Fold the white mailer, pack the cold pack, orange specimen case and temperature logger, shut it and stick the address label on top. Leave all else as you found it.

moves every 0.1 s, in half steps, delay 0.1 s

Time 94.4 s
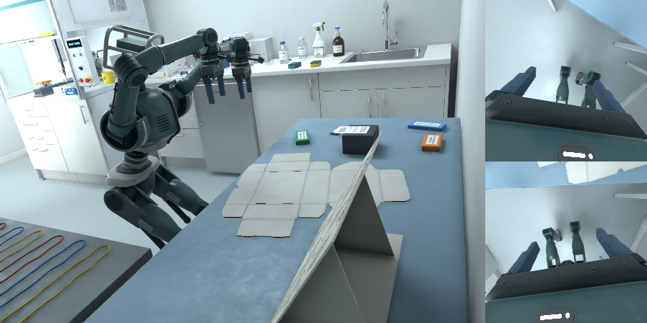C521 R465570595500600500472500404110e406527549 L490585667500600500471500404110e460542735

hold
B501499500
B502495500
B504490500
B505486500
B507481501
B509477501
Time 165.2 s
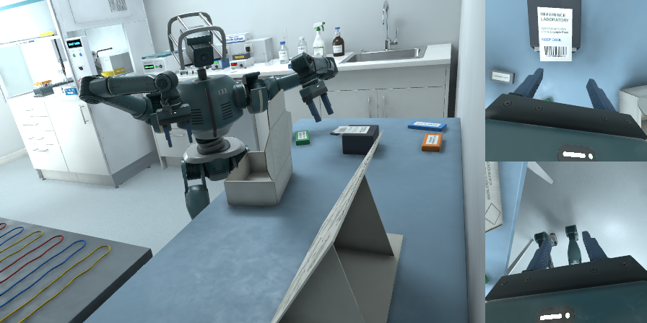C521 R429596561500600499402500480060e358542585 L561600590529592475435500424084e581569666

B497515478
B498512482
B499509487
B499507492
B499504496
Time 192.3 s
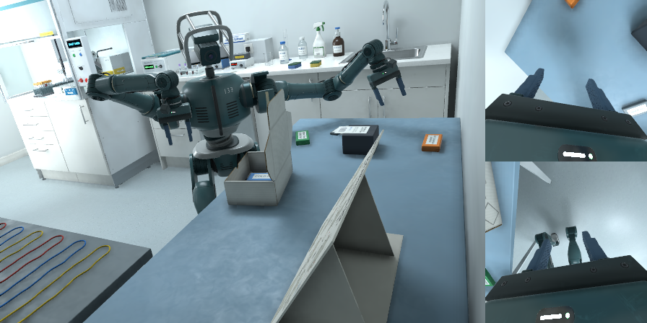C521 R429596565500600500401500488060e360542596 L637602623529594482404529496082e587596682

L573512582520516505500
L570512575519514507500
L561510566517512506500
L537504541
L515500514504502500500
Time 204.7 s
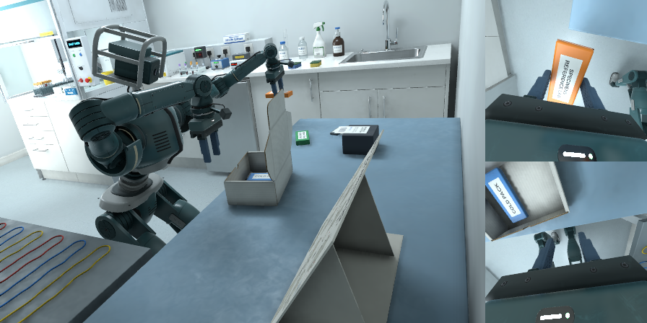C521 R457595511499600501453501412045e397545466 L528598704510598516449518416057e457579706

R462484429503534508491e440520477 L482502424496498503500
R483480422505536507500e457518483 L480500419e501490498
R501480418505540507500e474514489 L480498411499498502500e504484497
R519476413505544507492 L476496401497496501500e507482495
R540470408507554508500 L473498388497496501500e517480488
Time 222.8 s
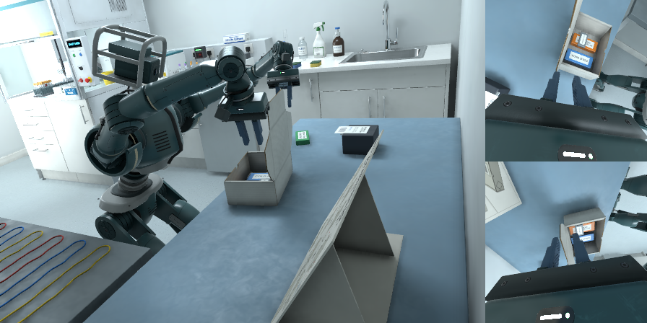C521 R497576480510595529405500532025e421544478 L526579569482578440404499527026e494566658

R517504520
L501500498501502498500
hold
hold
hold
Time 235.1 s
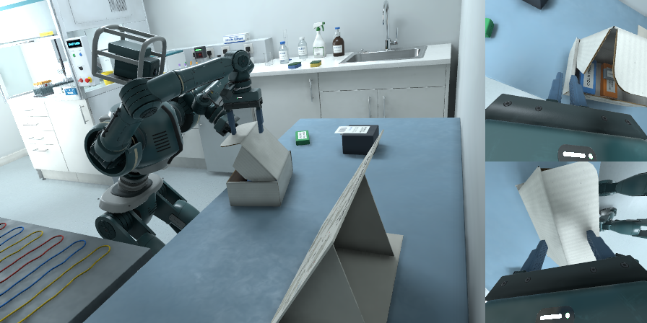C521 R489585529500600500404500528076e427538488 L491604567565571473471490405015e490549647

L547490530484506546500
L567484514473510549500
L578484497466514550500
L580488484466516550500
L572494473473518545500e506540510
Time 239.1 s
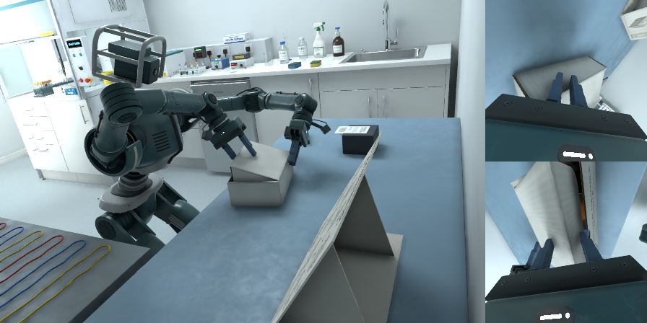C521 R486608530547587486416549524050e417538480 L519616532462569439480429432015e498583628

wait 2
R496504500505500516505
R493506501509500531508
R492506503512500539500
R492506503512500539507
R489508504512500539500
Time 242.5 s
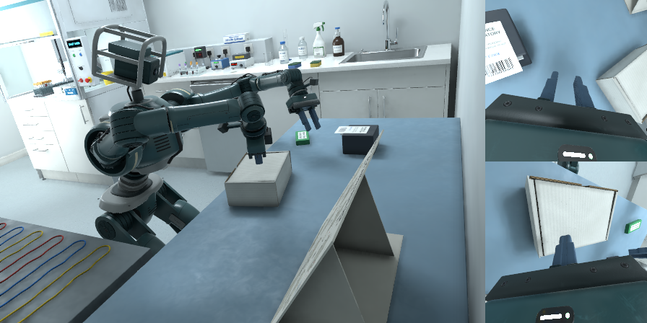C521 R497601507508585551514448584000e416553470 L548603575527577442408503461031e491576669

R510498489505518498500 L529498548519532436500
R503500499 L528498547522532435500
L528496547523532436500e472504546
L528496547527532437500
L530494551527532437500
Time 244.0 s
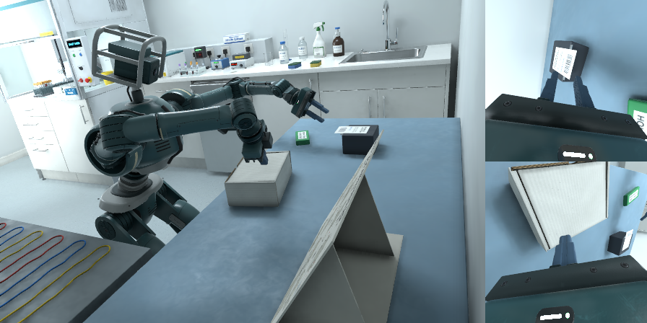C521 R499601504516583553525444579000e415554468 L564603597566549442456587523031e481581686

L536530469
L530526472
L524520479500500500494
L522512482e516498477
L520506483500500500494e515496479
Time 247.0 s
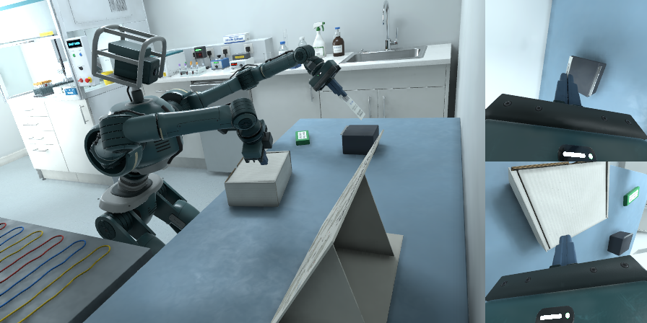C521 R499601504516583553525444579000e415554468 L572580578549571449436569534000e494564657

L392502435502498510500
L390502434504496509500
L391502432505494507500
L392502435505492503500
L390504434504490500500e496464464
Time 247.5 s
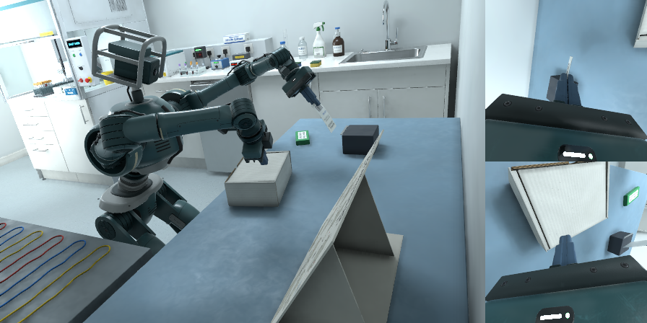C521 R499601504516583553525444579000e415554468 L544581562547576454430563533000e492558654

L392502435503490499500e493460456
L393500433502490496500e492460445
L395502434498490495500e491464437
L392502430497490492500e487462428
L395502434495490493500
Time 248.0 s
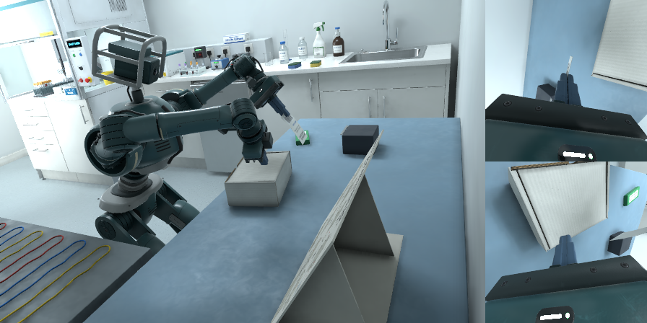C521 R499601504516583553525444579000e415554468 L519582546553575459430565529000e491549644

L396506435495492493500
L405510439494494495500
L420514449496496496500
L453508470
hold
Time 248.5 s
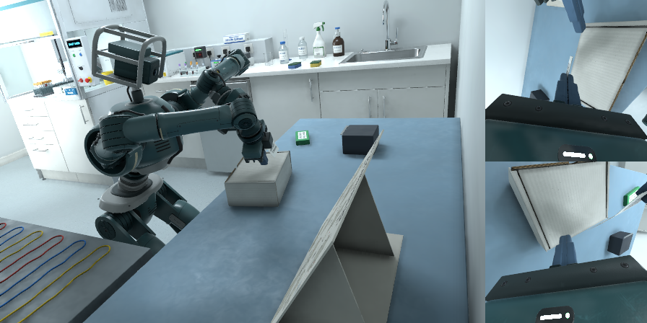C521 R499601504516583553525444579000e415554468 L493584530560569460432570521000e486543623

hold
L502500501
hold
hold
R504504511 L506516501e500500500
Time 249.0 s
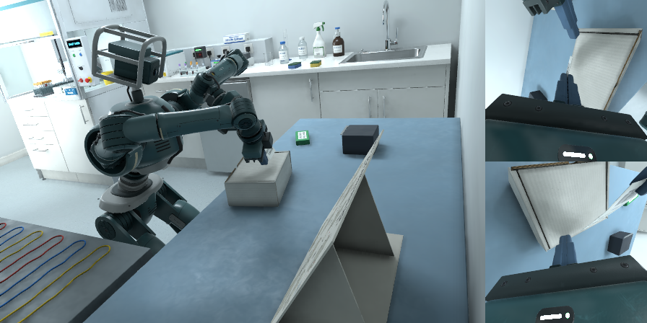C521 R499601504516583553525444579000e415554468 L491584529560569460432571521000e485542621

R505506521 L512532499
R506510528500498500500 L514542498
R507508526 L510542498
R504506518 L503540499
L495534502
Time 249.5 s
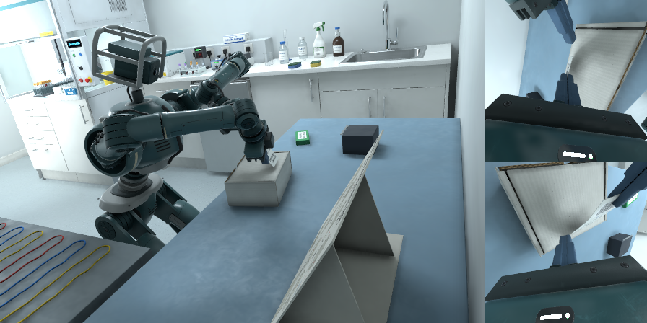C521 R500603510516583553524444579000e417554470 L494593529560569460432571521000e487546621

L487534504
L481530506
L487518504
hold
L500502500
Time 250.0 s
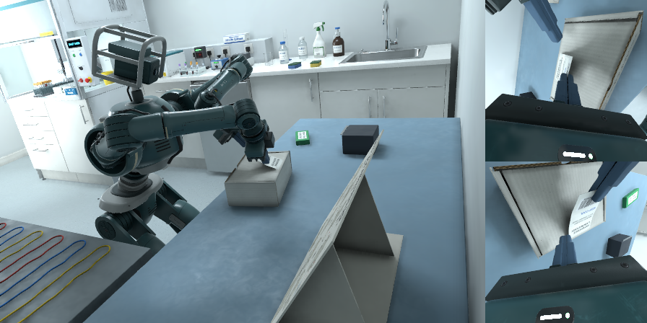C521 R500603510516583553524444579000e417554470 L491599530560569460432571521000e488548620

hold
L500500500
hold
L495502502
L484506505501500498500
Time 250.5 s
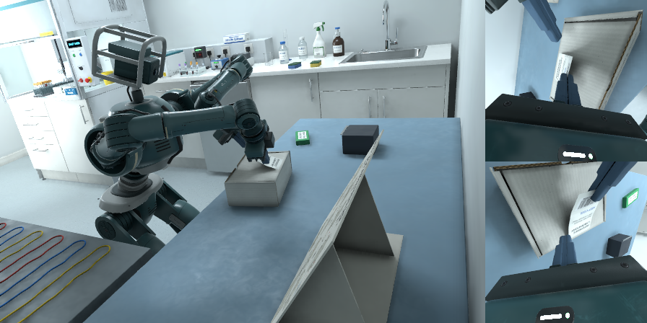C521 R500603510516583553524444579000e417554470 L490599530560569460432571521000e488548619

L477514506500500496500
L477524506499500493500
L481532506497500492500
L487532504496500489500e496502482
R506506514 L490524502497500492500
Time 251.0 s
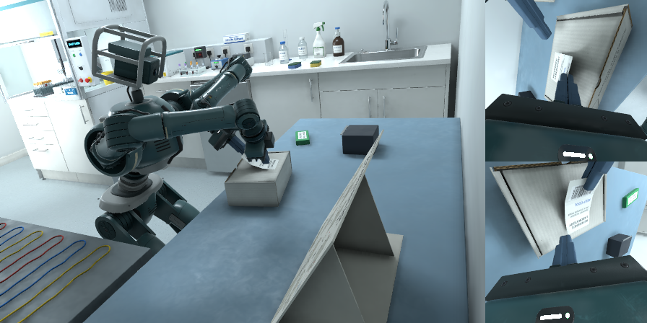C521 R500603510516583553524444579000e417554470 L485605531563565459436574520000e487549616

R513514540 L495510502498500495500
R518522563
R519524570e530494524
R517526560e527496522 L500500500
R512528539e520502514
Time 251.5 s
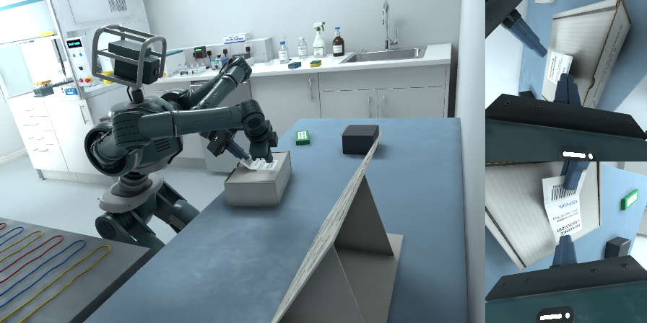C521 R504607522516583553524444580000e424553474 L485607531566563458439577519000e487548615

R507530521
R503530513
R501522507
R500518504
hold
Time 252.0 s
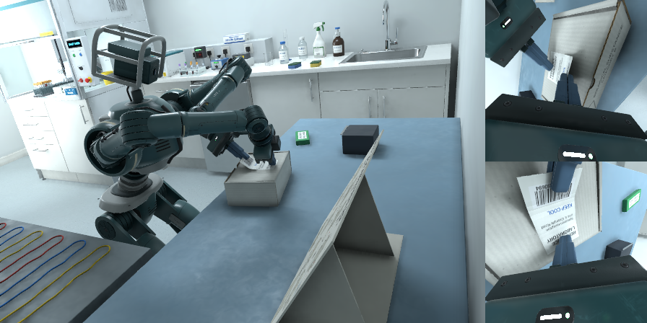C521 R505612527517583553524444579000e425554475 L485607532566562458439577519000e487548615

hold
L500500500500500500513
hold
hold
L501500498
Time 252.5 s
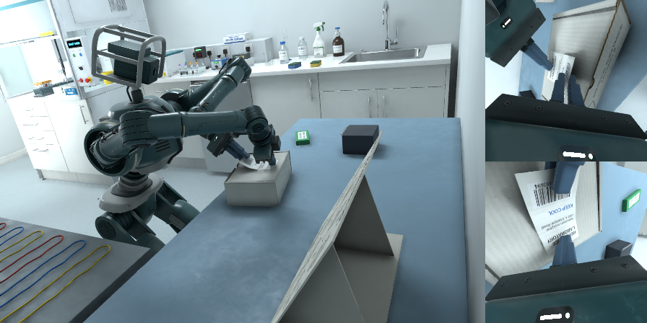C521 R505612527517583553524444579000e425555475 L484607532566562458439577518013e487549615

L495494502
L484484510
L476474521501500503504
L474468529503500504500
R500508504 L476462544504500506523
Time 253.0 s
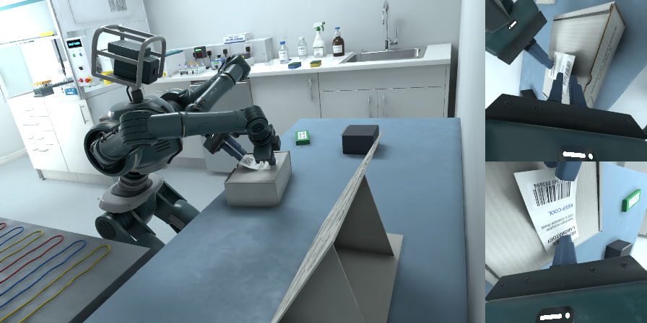C521 R505612527517583554524444579000e425555475 L481604534566563458439577519014e486547616

R500492504 L479458563507500513500
R487486509 L494456582510500516523
R462486514 L511460589512500520500
R453502512 L528468588514500521516e507504611
R474524507 L537476586513500522500e502514611
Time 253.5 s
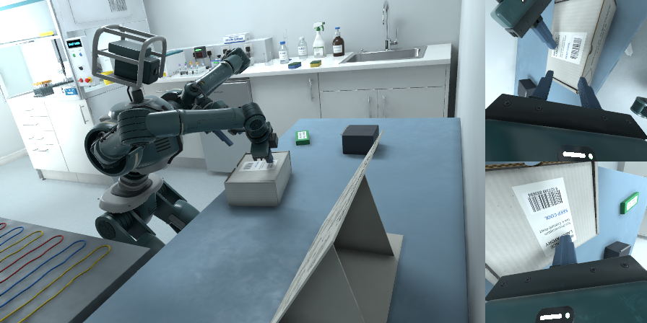C521 R500610529516583553524444579000e421552473 L479593553557574464430567525053e487543639

L542478586513500522512e498522606
R500494500 L545478588513500522500e494526600
R485484504 L536484567512500517500
R460486513 L517492533
R453504512
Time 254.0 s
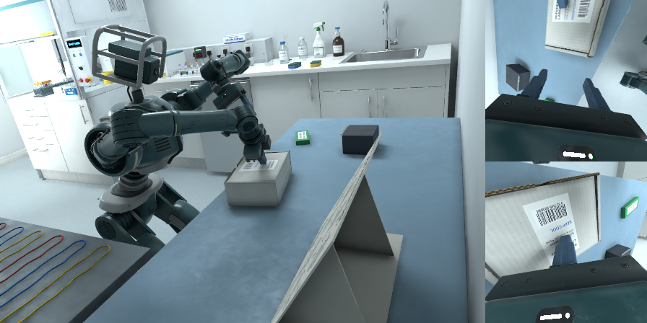C521 R496610530516583553524444579000e418551472 L489587573543586472419550531070e486548660

R472524506
hold
R500492500
R487482504
R462486512e471480495
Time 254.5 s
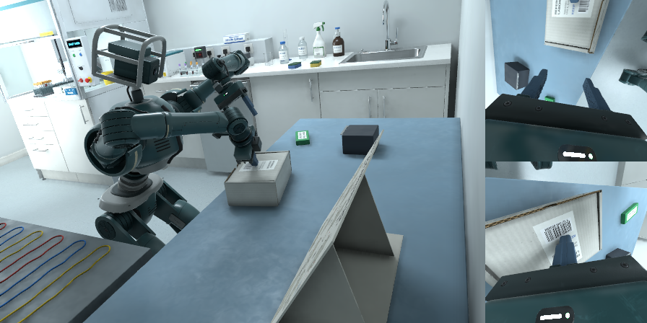C521 R491611531516583553524444579000e415550470 L489587573543586473420550531070e486548660

R455504513
R473524509 L500500500
R493528501
R500518500
hold
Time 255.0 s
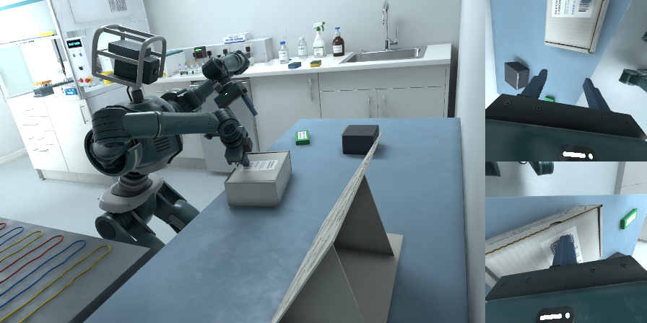C521 R484612534517583554524444579000e411549468 L489587573543586473420551531070e486547660

hold
hold
hold
L504500500
hold
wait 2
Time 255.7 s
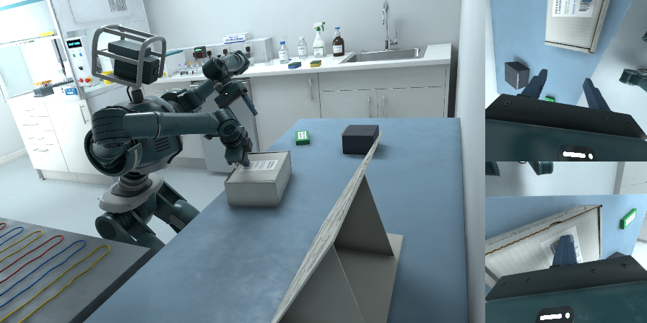C521 R484612534517583554524444579000e411550468 L489587573543586473420551531070e486548660

R500490496
R497466487499500502518
R496446467
R494444441500500500540 L500500500
R492448418
R492452404500500500540
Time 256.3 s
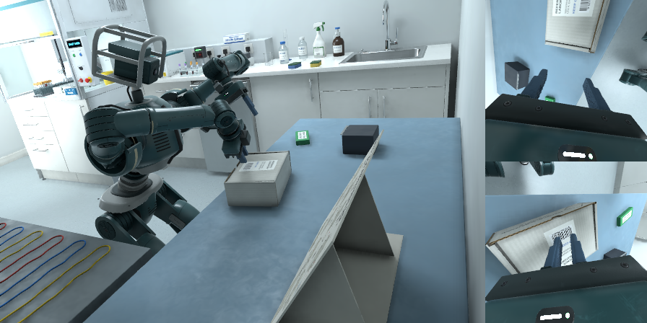C521 R483602525516583554524444579026e404549466 L489587573543586473420550531070e486548660

R492454400500500500539e462504486
R493460407
R496474442
R498490477
hold
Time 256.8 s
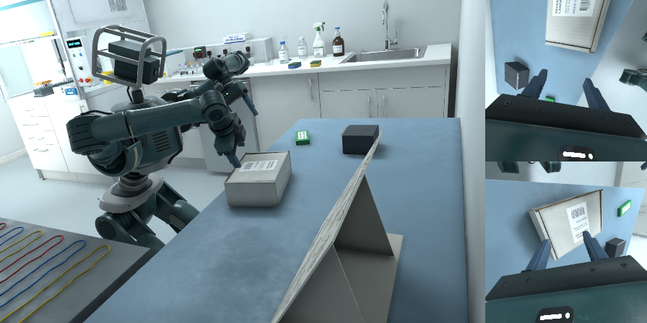C521 R482593504516583554524444579067e398550463 L489587573543586473420550531070e486548660

hold
hold
hold
hold
hold
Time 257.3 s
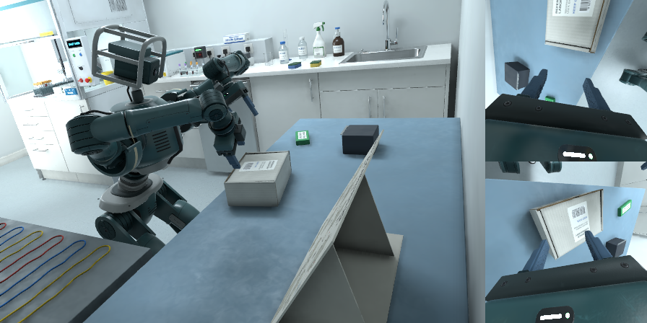C521 R482593504516583554524444579070e398550463 L489587573543586473420550531070e486548660

hold
hold
hold
hold
hold
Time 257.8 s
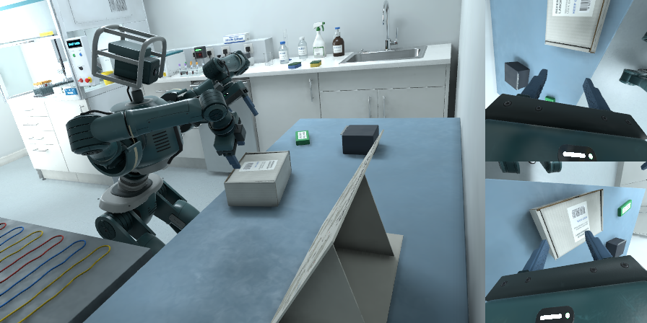C521 R482593504516583554524444579070e398550463 L489587573543586473420550531070e486548660

done
